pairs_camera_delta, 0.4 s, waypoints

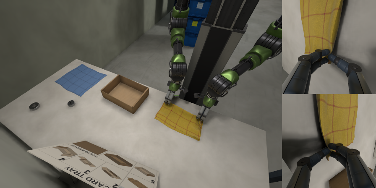R 175 53 831, -27 89 38, -48 22 -85, 0, tips 0 -6 143, 12 7 145, -12 6 145. L 344 137 754, -27 88 38, 49 -22 85, 0, tips 0 6 142, 12 -6 145, -12 -7 144. Base. Camera 693, -2 -66 -76

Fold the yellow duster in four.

R: position x=+2 y=-1 z=+3 rotation rx=+0.5 ry=+0.1 rz=-0.1 grip=+1 thumb thumb_x=+0 thumb_y=+7 thumb_z=-3 index index_x=+0 index_y=-6 index_z=-2 middle middle_x=+0 middle_y=-6 middle_z=-2 | L: position x=+2 y=-1 z=+2 rotation rx=-0.5 ry=-0.4 rz=+0.5 thumb thumb_x=+0 thumb_y=-6 thumb_z=-3 index index_x=+0 index_y=+5 index_z=-2 middle middle_x=+0 middle_y=+4 middle_z=-2 | base forward=+0 left=+0 turn_left=+0.0
